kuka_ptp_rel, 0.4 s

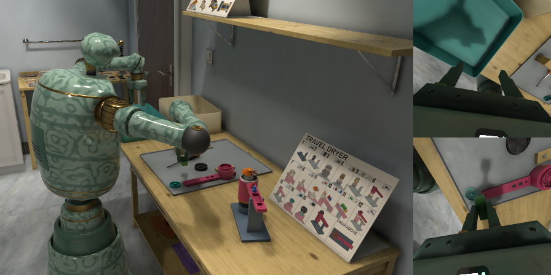R joints 88 68 -81 141 120 -113 34, 349 -259 127, 4 -2 -100, 97 -26 4, 21. L joints 107 64 -86 116 139 -121 105, 440 301 210, 0 0 -100, 19 -98 0, 80. Torso joints 275. Base. Camera -433 -1421 792, 57 73 -38, 80 -60 3

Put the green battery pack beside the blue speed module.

R: PTP_REL {A1 1.41, A2 16.17, A3 4.88, A4 -4.86, A5 5.55, A6 -0.99, A7 -16.51}
R: GRIP(15.0)
